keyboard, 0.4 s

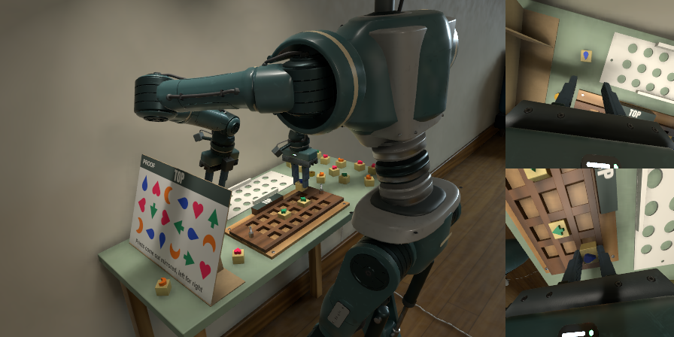R 107 558 1141, 0 100 0, -70 0 72, 28. L -162 497 1039, -29 95 10, 68 13 72, 46. Base. Camera 628, -4 40 92, 100 9 0

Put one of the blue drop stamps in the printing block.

R> a1 f10 x2 L> a46 f51 w12 i1 q6 l9
